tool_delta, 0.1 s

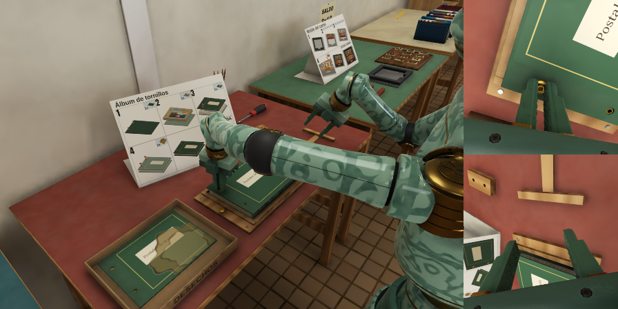R 268 599 1011, -44 85 28, 74 52 -43, 54. L -58 676 803, 0 100 0, 85 0 -53, 9. Base. Camera 1554, -2 57 82, 100 3 0

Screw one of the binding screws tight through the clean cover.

R500499501500500500500 L499501514500500504491 B500500500
